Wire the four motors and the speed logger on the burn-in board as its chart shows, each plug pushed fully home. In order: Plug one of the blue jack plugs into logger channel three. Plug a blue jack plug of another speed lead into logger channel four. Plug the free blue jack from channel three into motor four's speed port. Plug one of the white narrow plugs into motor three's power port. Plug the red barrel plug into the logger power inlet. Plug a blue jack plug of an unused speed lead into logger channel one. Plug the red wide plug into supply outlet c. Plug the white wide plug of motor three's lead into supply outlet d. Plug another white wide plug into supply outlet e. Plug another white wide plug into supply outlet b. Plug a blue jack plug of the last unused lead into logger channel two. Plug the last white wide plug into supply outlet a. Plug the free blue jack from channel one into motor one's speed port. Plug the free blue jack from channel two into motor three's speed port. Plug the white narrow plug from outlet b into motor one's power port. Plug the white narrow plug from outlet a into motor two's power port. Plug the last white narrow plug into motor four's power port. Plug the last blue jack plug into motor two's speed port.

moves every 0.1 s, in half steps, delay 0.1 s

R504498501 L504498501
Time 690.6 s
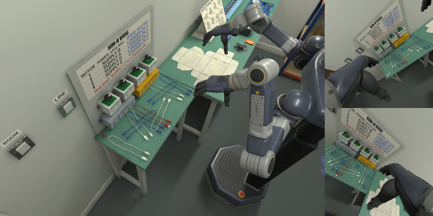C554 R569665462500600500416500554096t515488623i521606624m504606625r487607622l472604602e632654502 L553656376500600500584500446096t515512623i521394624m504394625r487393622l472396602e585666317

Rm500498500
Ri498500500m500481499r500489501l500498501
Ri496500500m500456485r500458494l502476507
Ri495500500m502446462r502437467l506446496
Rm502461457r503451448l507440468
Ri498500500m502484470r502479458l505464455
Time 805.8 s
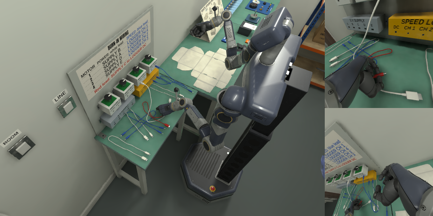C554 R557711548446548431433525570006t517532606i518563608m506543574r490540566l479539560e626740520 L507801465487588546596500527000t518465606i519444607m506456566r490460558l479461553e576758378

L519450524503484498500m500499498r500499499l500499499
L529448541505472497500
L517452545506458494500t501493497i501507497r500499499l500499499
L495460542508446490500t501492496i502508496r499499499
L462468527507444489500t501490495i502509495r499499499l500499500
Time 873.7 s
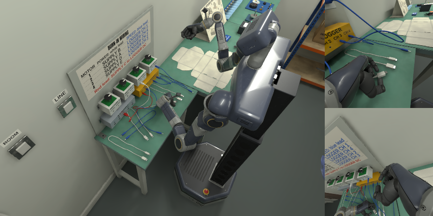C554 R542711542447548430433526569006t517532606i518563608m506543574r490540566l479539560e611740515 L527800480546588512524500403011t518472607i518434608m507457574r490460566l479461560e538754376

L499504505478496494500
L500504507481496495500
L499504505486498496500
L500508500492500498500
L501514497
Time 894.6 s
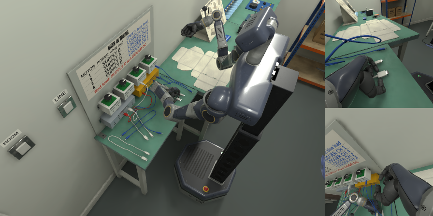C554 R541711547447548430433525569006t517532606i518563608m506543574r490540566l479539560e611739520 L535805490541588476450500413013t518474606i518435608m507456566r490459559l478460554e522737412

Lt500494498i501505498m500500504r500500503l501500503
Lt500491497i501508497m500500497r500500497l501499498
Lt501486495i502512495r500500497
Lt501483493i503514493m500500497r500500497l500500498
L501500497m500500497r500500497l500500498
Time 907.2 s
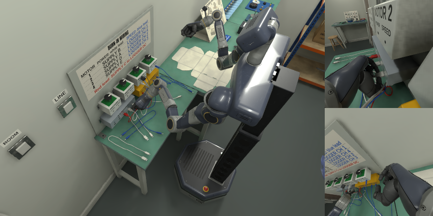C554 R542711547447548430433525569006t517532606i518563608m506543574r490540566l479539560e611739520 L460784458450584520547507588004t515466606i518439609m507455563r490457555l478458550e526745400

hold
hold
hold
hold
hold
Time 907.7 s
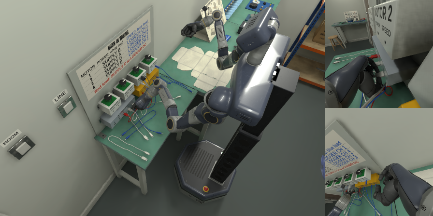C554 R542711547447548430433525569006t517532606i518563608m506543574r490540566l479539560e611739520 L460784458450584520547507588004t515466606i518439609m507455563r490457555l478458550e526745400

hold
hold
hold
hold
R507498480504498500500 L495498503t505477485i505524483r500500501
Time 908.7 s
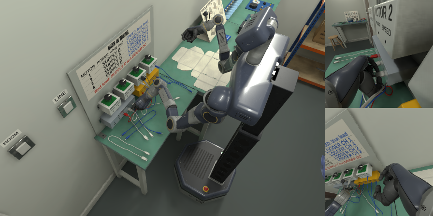C554 R541715532450558436432519571006t517532606i518563608m506543574r490540566l479539560e614746511 L460784459450584520547507588007t517469606i518437607m507455570r490458561l478460555e526745399

R463550388527496494500 L513474490t500502499i499498500r500500502l500500502
R459554390528496493500 L520466486t500500499r500500502
R458562395527496494500 L529466479t500499499i500501500r500500502l500500502
R459568401525496495500 L538468474500502500500r500500502e512514472
R461574405525498495500 L538466466503510501500
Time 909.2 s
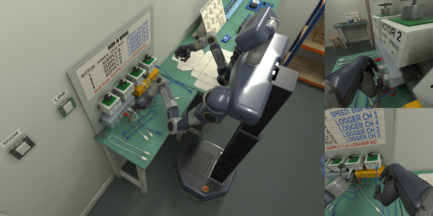C554 R529731503456575450429506571006t517532606i518563608m506543574r490540566l479539560e614756488 L465776455450584520548507588012t517472606i517434608m507457574r490459564l478460558e529748395

R462580411525498495500 L534462459506518503500r500501501
R464588417522500494500 L525446447512526505500l501501501
R466596425518500494500 L517432437515534505500
R470604436513500495500 L509426435516540504500
R474610448510500497500 L500424440518542503500
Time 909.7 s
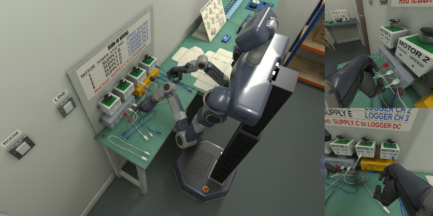C554 R519756480462585465428496569006t517532606i518563608m506543574r490540566l479539560e623757465 L472761442456580540568500574011t517472606i517434608m507457574r490460566l479461560e548756378

R482606462506500499500 L495426443520542502500
R489596476 L491430445520544502500
R492580486499502498500 L488432447519544501500
R493562492 L487432450520546498500
R496542498502500499500 L485430451520546495500
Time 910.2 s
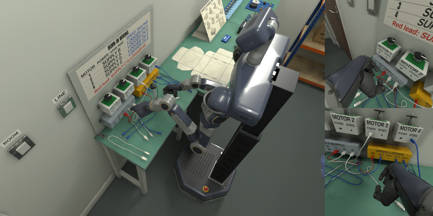C554 R515781471463587468428495569006t517532606i518563608m506543574r490540566l479539560e629755457 L470741427478569569591490540011t517472606i517434608m507457574r490460566l479461560e555757375

R501526497 L484430452520546495500e414478448
R503512498 L484430452518546492500e406466437
R503504501 L481430451517544490500
L476434458516540488500
L476440466513534490500
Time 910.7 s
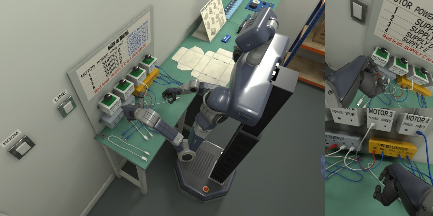C554 R514787471464588469427494569006t517532606i518563608m506543574r490540566l479539560e629755456 L466722414515556581598480496011t517472606i517434608m507457574r490460566l479461560e530747360

L477450476509528492500
L479464487508520493500
L483478498504514495500
L488488503503510498500
L495494503
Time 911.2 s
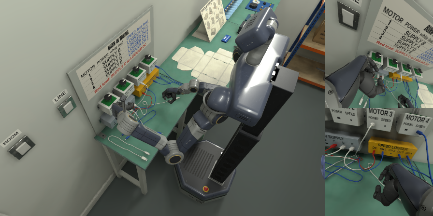C554 R514787471464588469427495569006t517532606i518563608m506543574r490540566l479539560e629755456 L460711409536549580593474474011t517472606i517434608m507457574r490460566l479461560e518738356

L501498502
hold
hold
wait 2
R502498503 L504498502
R503498505 L505498504
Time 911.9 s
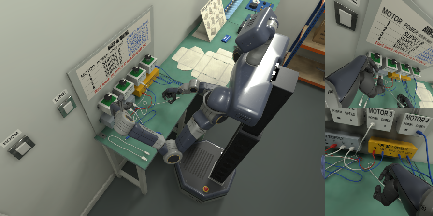C554 R514787471464588469427495569006t517532606i518563608m506543574r490540566l479539560e629755456 L459711410537548580593474473011t517472606i517434608m507457574r490460566l479461560e518738356

hold
hold
hold
B500501500
B500507500
B500516500
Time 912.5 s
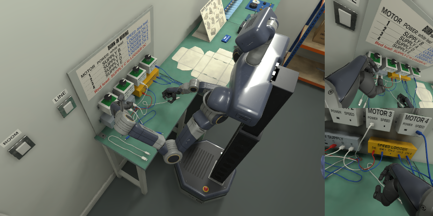C554 R514787471464588469428495569006t517532606i518563608m506543574r490540566l479539560e628755455 L459711410536548580593474473011t517472606i517434608m507457574r490460566l479461560e517738355

B500526500
B499535500
B499543500
B500549500
B500553500
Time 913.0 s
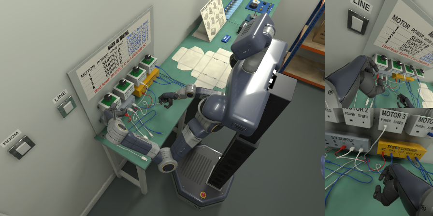C554 R505787456464588469427495569006t517532606i518563608m506543574r490540566l479539560e618755437 L451711394536548580593474473011t517472606i517434608m507457574r490460566l479461560e507738337

B499557500
B499559500
B499559500
B499558500
B500556500
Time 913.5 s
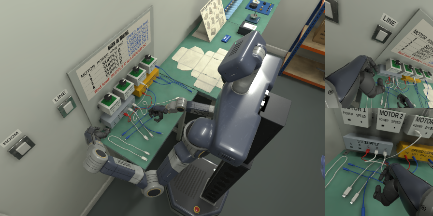C554 R489787427464588469427495569006t517532606i518563608m506543574r490540566l479539560e603755409 L434711366537548580593474473011t517472606i517434608m507457574r490460566l479461560e491738309

B500551500
B499545500
B499539500
B500531500
B500522500
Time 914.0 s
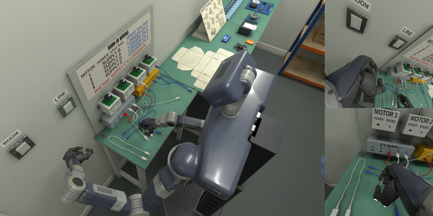C554 R477787407464588469428495569006t517532606i518563608m506543574r490540566l479539560e592755391 L422711345537548580593474473011t517472606i517434608m507457574r490460566l479461560e481738291

B500512500
hold
hold
hold
hold
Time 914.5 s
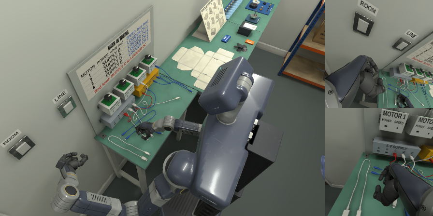C554 R474787402464588469428495569006t517532606i518563608m506543574r490540566l479539560e589755385 L420711341537548580593474473011t517472606i517434608m507457574r490460566l479461560e478738286

hold
hold
hold
hold
R489504509
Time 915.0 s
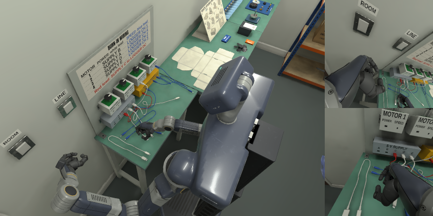C554 R474787401464588469427495569006t517532606i518563608m506543574r490540566l479539560e589755386 L419711340537548580593474473011t517472606i517434608m507457574r490460566l479461560e478738286

R469514514
R443530521500502500500
R427544526500504500500
R436546525500504500500
R451538519498504501500
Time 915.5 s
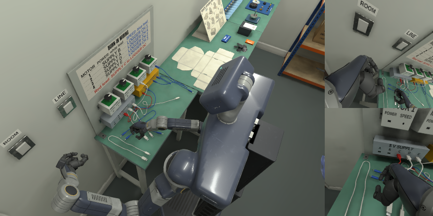C554 R462793406464588469428495570006t517532606i518563608m506543574r490540566l479539560e579758403 L420711340536548580593474473011t517472606i517434608m507457574r490460566l479461560e478738286

R469524511
R485514506
hold
R501500502
R503500501
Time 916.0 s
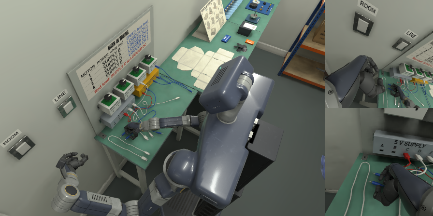C554 R454800409463588469430495571006t517532606i518563608m506543574r490540566l479539560e571756414 L420711340536548580593474473011t517472606i517434608m507457574r490460566l479461560e478738286

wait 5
R503500498
hold
R503498501
hold
R499500503
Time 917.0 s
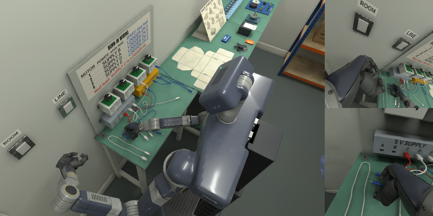C554 R454800408463588469430495571006t517532606i518563608m506543574r490540566l479539560e571756413 L420711340537548580593474473011t517472606i517434608m507457574r490460566l479461560e478738286

R496506505501498502500
R494508506501496502500
R496504505500496500500
R498508504500496500500
R501514502
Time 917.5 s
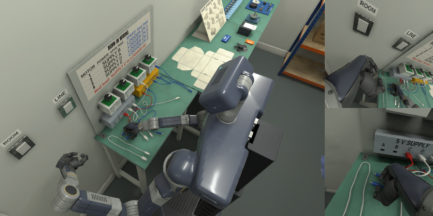C554 R452802410464588469428494569006t517532606i518563608m506543574r490540566l479539560e569756415 L419711340537548580593474473011t517472606i517434608m507457574r490460566l479461560e478738286

R502516499
R503514501
R504510502
R503510501
Ri499502501
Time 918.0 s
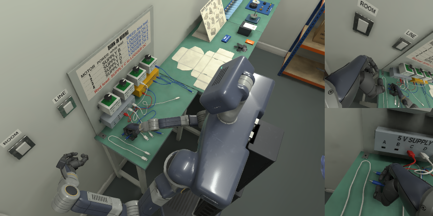C554 R452804409463587469427493568005t517532606i518561607m506543574r490540566l479539560e569756415 L420711340536548580593475473011t517472606i517434608m507457574r490460566l479461560e478738286

hold
Ri499503502
Rt500505500i500497501
hold
Ri500496501
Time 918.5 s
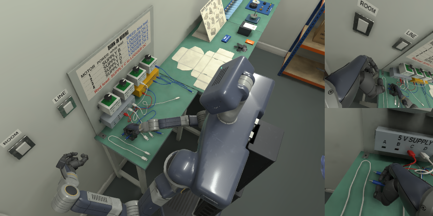C554 R452805409463588469427493569002t517534606i518559608m506543574r490540566l479539560e569756415 L420711340537548580593474473011t517472606i517434608m507457574r490460566l479461560e478738286

R502504503i501495500
Rt500500499i500498499
Rt500505497i501494496m500500498r500501498l501501498
Rt501510494i502491493m500500497r500500497l501500497
Rt501511495i502490494m500500497r500500497l501500497
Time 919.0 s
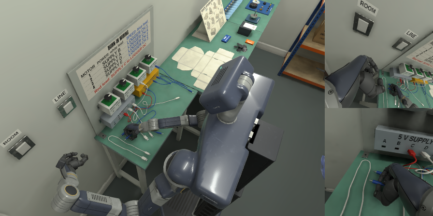C554 R452805409463588469427494569000t518535605i519556607m507544573r490540565l479539559e569756415 L419711340537548580593474473011t517472606i517434608m507457574r490460566l479461560e478738286

R503498501t501513495i502489494m500500497r500500497l501500497
R503490501501500502500m500500497r500500497
R503484501502500503500t500511495i501490494m500500497r500500497l500500498
R503482501t500506497i498493496m500500497r500500497l500500498
R504484500500496500500t501505497i499495497m500500497l500500498
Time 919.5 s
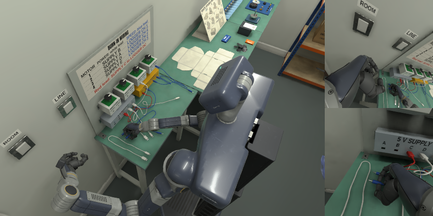C554 R452803409462587470428493569000t517536606i519556608m507544567r490540560l479539554e570756415 L419711340537548580593474473011t517472606i517434608m507457574r490460566l479461560e478738286

R508488498500488500500m500500497r500501497l500501498
R514490492499480498500m500500497l500501498
R521492488499472498500m500501498
R524492486499462498500r499501499l500501499e511496524
R527494482498452497500i501494497m500501499e505490545
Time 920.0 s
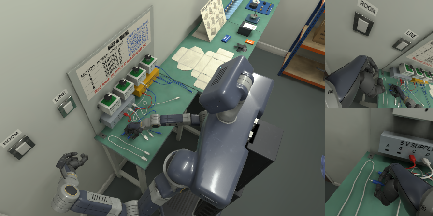C554 R456800407470588463416494554000t517536606i519556608m507544563r490541557l479540552e572756415 L420711340537548580593474473011t517472606i517434608m507457574r490460566l479461560e478738286

R531496482498448497500r500501499l500501499e499484558
R531498482497448495500t501507496i501493496r500502499e492478567
R529500483500450496500t502509496i502492496
R528502484500456496500t502510495i502491495
R523504487500466496500t502511494i502489494
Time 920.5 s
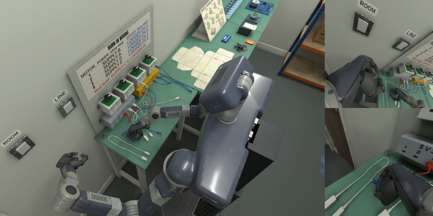C554 R464800401493588453401498510000t518536606i519556608m507545563r490543556l478541551e572752429 L420711340537548580593474473011t517472606i517434608m507457574r490460566l479461560e478738286

R516506488499474498500t501510495i501490495
R511510491499482498500t501506497i501494497
R506514499t500505497i501495497
R503512501
R503510501
